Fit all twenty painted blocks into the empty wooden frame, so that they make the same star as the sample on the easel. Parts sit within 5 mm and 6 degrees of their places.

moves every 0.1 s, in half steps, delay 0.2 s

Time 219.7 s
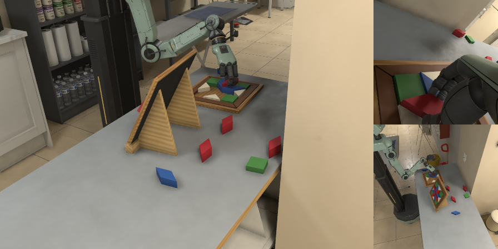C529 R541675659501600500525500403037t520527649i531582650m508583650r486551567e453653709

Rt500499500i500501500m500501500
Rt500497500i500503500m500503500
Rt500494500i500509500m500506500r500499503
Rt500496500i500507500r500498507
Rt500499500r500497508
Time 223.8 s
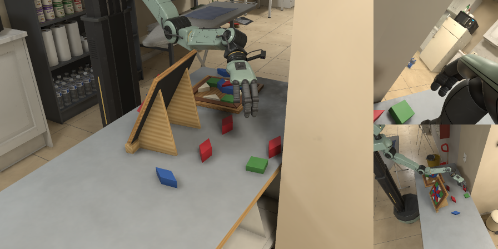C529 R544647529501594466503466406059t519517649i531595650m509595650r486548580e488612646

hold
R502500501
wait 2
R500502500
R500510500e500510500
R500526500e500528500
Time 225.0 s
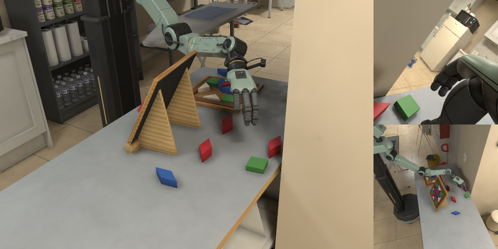C529 R545656529501594466503466406059t519517649i531595650m509595650r486548580e488620646

R500536500e500542500
R500526500e500538500
hold
hold
hold
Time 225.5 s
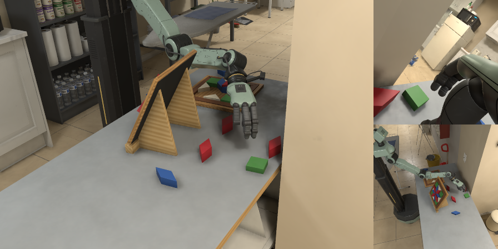C529 R545667529501594466503466406059t519517649i531595650m509595650r486548580e488631646

hold
hold
Rt501500500i500501500
Rt522510501i501515500m500507502r500500502
Rt553536490i502541493m500530502r500501522
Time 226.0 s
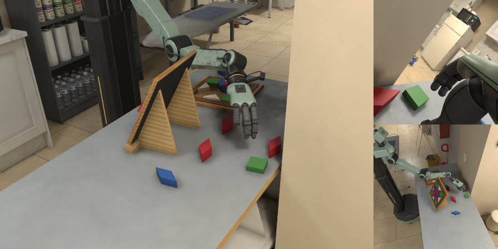C529 R545667529501594466503466406059t519517649i531595650m509595650r486548580e488631646

Rt563563471i502557481m499558494r496536558
Rt541580451i502552475m497575474r492597553
Rt498577447i501534476m497556472r492620514
Rt483548466i501518484r496587483
Rt485521485
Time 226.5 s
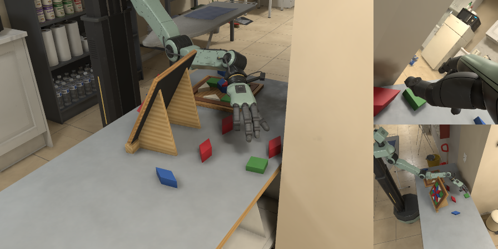C529 R545667529501594466503466406059t587575624i533652634m508653645r482581639e488631646

Rt494502501i501498503m500488510r500503497
Rt495490512i502488512m500429527r501468518
Rt486481520i503473521m501378496r505404512
Rt475475519i502469520m501387445r508383464
Rt475483512i501478513m498438428r507415433
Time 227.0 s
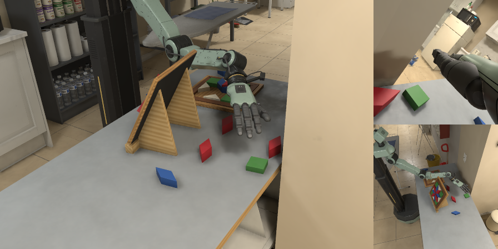C529 R545667529501594466503466406024t570619595i535665624m506661641r478660628e488631646

Ri500487506
Rt494496500
Rt499497501m501500495r500500492
R500510500t500497500r500502495
R499542502499500502500
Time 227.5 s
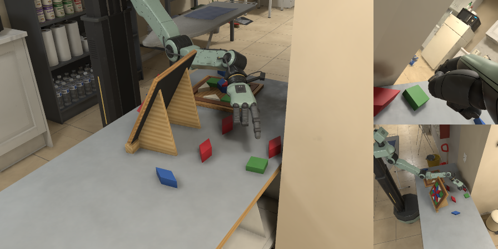C529 R545667529501594466503466406000t541596614i537633644m506548580r486544576e488631646

R499574502r500501498
R500592500t500500499
R500586500
R499560502
R499532502
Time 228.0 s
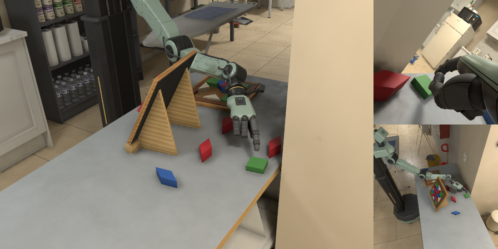C529 R544681529500594466503466406000t541593614i537632645m507548577r486545571e488631646

R500514500i500499501
hold
hold
Ri500496502
R499508502i500494502
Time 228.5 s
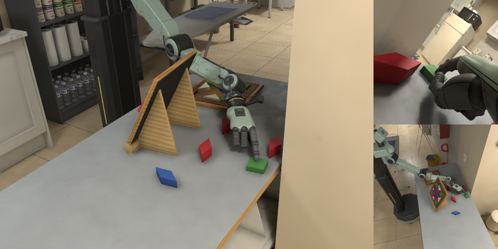C529 R544689529501593464503464407000t541593613i537635644m507548577r486545571e488630646

R498512506i499494503
R497516510i499493503
R495514522i499492503
R491512532i499489504
R492512540i499488504
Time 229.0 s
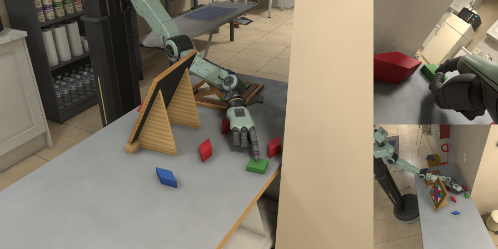C529 R544690530501593464503464407000t541593613i537638643m507548577r486545571e488632647

R492512546
R494512547i499487505
R495514549i499487505
R497514550i499486505
R497512550i499485505
